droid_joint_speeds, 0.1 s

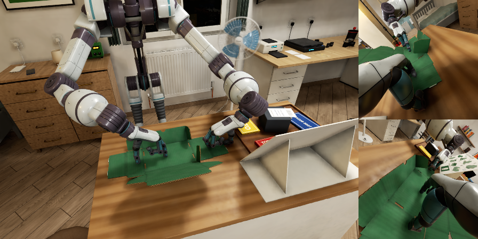R joints 59 27 -57 77 82 -66 -62, 732 -37 22, 15 0 -99, -4 100 0, 66, tips 21 -1 153, 21 118 154, 9 54 93. L joints 51 32 -32 63 85 -85 -79, 731 270 2, 0 -9 -100, -3 100 -9, 29, tips 24 -24 134, 25 -92 135, 9 -54 93. Torso joints 565. Base. Camera 1359 -30 640, -80 16 -57, 23 97 -5

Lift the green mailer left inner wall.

[0.00, 0.00, 0.00, 0.01, 0.00, 0.00, 0.01, 0.45, 0.000, 0.000, 0.000, 0.000, 0.000, 0.000, 0.000, 0.000, 0.000, 0.01, 0.03, 0.02, 0.16, 0.01, -0.04, 0.15, 0.78, 0.007, -0.012, -0.001, 0.000, 0.000, 0.000, 0.000, 0.000, 0.000, 0.001, 0.000, 0.000, 0.00]
